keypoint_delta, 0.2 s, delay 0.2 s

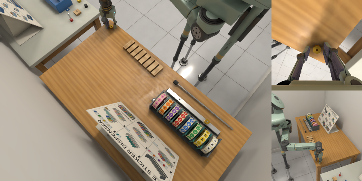R -191 883 780, 0 100 0, -97 0 25, 42. Base. Camera 904, -3 94 34, 100 3 0

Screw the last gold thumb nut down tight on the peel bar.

R501500499458500511540500490 B500500500
